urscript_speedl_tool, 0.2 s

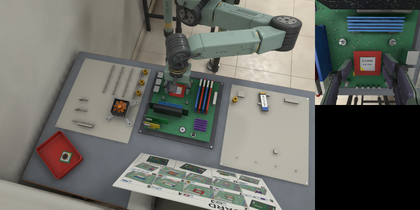R 18 861 473, 0 100 0, -97 0 25, 64. Base. Camera 1681, -6 90 43, 100 7 0

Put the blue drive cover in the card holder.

speedl(in_tool([0.002, 0.000, -0.017, 0.00, 0.00, 0.00]), a=5)
rq_move(106)
set_base([0.000, 0.000, 0.00])
